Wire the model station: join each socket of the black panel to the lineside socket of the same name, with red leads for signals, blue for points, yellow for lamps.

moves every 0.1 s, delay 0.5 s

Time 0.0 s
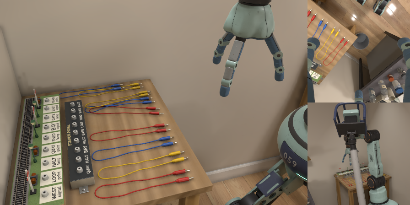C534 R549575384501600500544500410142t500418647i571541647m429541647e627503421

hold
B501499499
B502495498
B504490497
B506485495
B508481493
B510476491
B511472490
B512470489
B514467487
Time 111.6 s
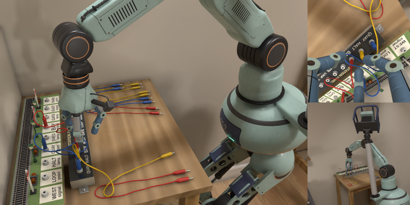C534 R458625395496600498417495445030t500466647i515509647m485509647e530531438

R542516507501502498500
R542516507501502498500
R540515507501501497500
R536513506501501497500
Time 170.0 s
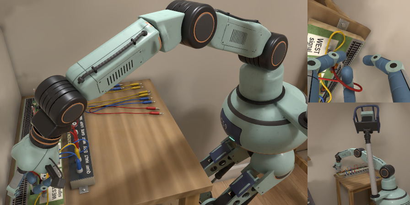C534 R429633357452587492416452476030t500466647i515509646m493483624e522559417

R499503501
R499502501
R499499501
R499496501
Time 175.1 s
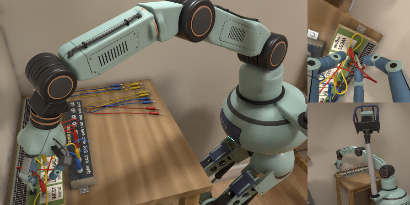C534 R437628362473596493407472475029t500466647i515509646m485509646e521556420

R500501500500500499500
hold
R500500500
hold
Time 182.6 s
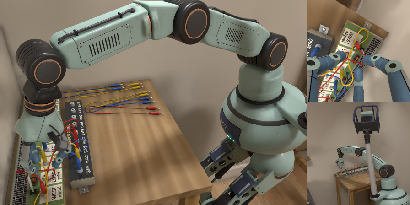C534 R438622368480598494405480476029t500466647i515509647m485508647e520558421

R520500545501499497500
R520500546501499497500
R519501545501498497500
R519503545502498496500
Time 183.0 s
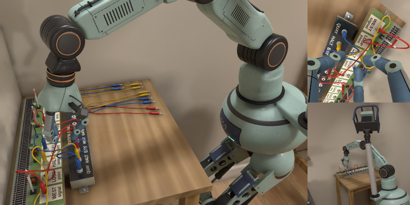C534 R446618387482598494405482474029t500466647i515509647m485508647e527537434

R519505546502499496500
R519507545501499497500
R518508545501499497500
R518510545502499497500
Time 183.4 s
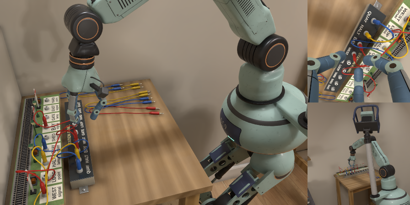C534 R453618405486599495405485472029t500466647i515509647m485508647e535525445

R518513544502498497500
R518514544501499497500
R518513544501499497500
R518513544502498497500
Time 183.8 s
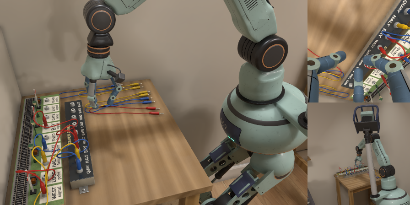C534 R463621428491599496405490470029t500466647i515509647m485508647e541518453

R518514544502499497500
R518514545502499497500
R518513544502499498500
R518513544502499498500
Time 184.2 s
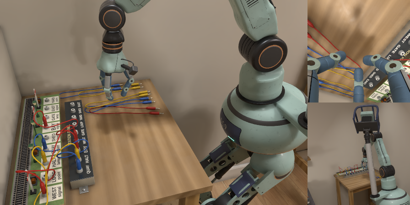C534 R471626448495600497406494468029t500466647i515509647m485508647e545515459

R518513543501498497500
R517513541501498497500
R516513539502499497500
R513510532
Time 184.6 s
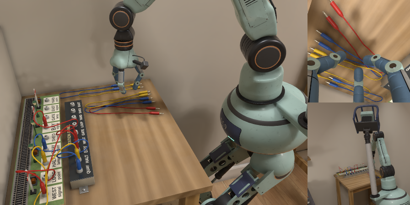C534 R479633467499600499406498465029t500466647i515509647m485508647e546514465

R510507524501500499500
R506504513501500499500
hold
hold
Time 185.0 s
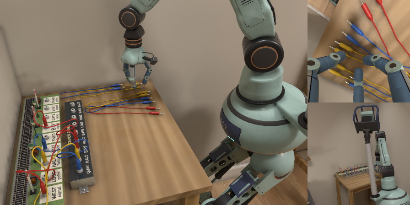C534 R486638484502600499407501463029t500466647i515509647m485508647e545514470

hold
R500509499500504500500
R500518499500508500500
R500520500500509500500
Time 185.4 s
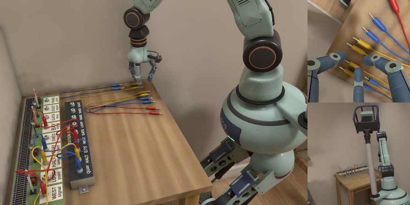C534 R490641495504600501407504463029t500466647i515509647m485508647e543515474

R500518500500507500500
R500514500500504500500
R500511500
R500508500
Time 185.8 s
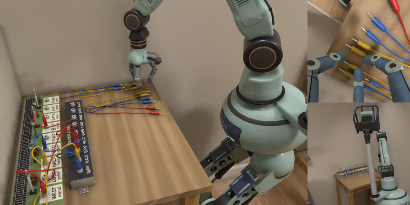C534 R490644495504600501406504467029t500466647i515509647m485508647e542516474

R501506500
R500504500t500501500
R500504500
hold
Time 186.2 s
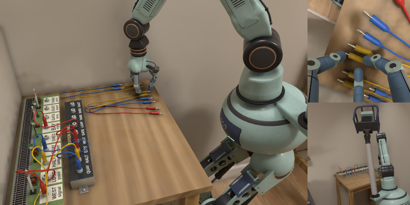C534 R490651495505600500403505475029t500466647i515509647m485508647e537519475

Rm500501500
hold
hold
R500505500
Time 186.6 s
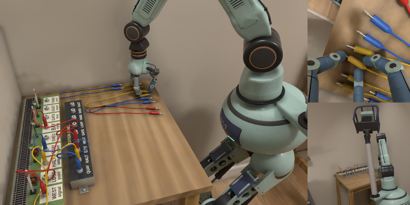C534 R490652495505600501403505475029t500466647i514509647m485508646e536520476

hold
hold
Ri499499500m501500500
hold
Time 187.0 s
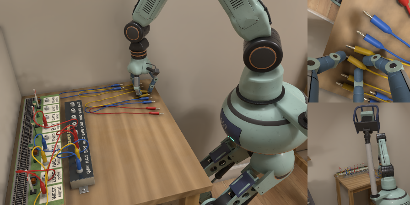C534 R490653495505600501403505475029t500466647i514509646m485508646e536521476

hold
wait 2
Ri501500500
hold
hold
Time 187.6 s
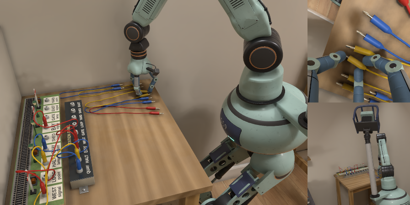C534 R490653495505600501403505475029t500466647i514508646m485508646e536521476

hold
hold
hold
hold
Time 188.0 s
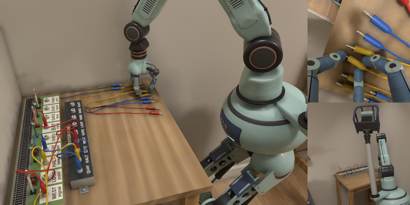C534 R490653495505600501403505475028t500466647i514508646m486508646e536521476

Ri498499500m502499500
Rm501499500
Ri499498500
Ri500499500m499500501
Rm499501501
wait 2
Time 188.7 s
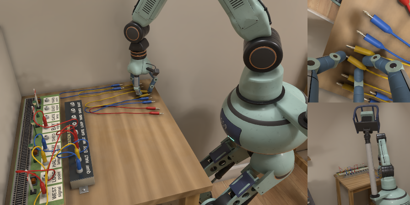C534 R490653495505600501403505475028t500466647i514508646m486508646e535521476

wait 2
R499504499502500493500
R498503499504500485500
R498503499504500481500
R499503499504500480500i501501501
R499503499505500480500
R499504500505500480500
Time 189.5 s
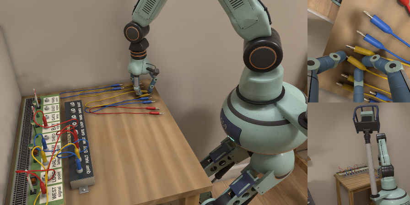C534 R490653495505600501403505475027t500466647i513508646m487507646e535521476

R499504500505500480500
R500504500505500480500
R500504499505500480500
R500504499504500482500
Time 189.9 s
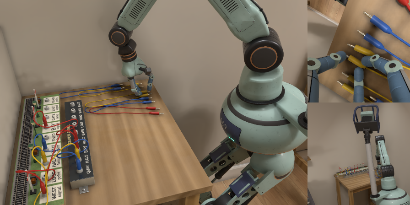C534 R490652495529595507408530476026t500466647i513507645m487507645e527528475

R500503500503500489500i502501501
Rm499503501
R502502500500500499500
hold
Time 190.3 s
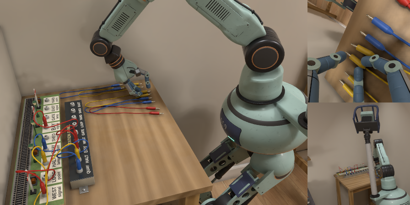C534 R489652495555582514421557479024t500466647i512506645m488506645e516540474

hold
Ri501501500
hold
Rm499501500
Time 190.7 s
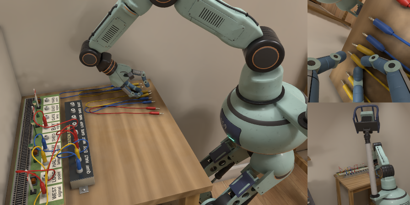C534 R489652494568571517431570482024t500466647i512506645m488506645e510549474

hold
Ri501501500
Rm499501500
hold
